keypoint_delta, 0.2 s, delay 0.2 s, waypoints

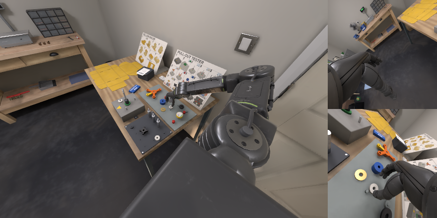R 44 545 536, 0 100 0, -53 0 85, 43, tips 13 12 104, 20 67 105, 6 68 105, -8 34 55, -18 33 50. L -469 251 72, 0 100 0, 74 0 -67, 81, tips 13 10 103, 18 -89 104, 3 -90 105, -11 -90 102, -24 -88 86. Base. Head -48 49. Camera 593, 0 75 66, 100 0 0

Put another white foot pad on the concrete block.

R509513499503500497497500504t500500500i500500500m500500500l500500500 L499500500 B500500500 E505501
